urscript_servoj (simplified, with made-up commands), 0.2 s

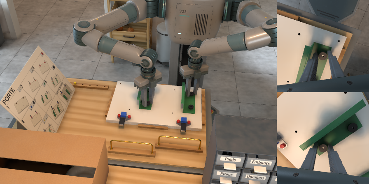R joints 92 43 -98 118 -92 84 -149, 526 -195 852, 0 0 -100, -70 71 0, 30. L joints 107 15 -114 125 -87 65 132, 427 17 853, 0 0 -100, -44 90 0, 30. Torso joints 629. Base. Camera 1725 -68 1935, -76 -11 -65, -13 99 -1
right: servoj([1.6045, 0.7512, -1.7058, 2.0653, -1.6078, 1.4621, -2.6061])
right: rq_move(195)
left: servoj([1.8656, 0.2572, -1.9882, 2.1855, -1.5238, 1.1348, 2.3108])
left: rq_move(196)
set_torso([0.629])
set_base([0.000, 0.000, 0.0000])

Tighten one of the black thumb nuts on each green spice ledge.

right: servoj([1.6035, 0.7535, -1.7047, 2.0663, -1.6071, 1.4619, -2.7053])
right: rq_move(254)
left: servoj([1.8649, 0.2578, -1.9865, 2.1828, -1.5206, 1.1371, 2.4056])
left: rq_move(255)
set_base([0.000, 0.000, 0.0001])
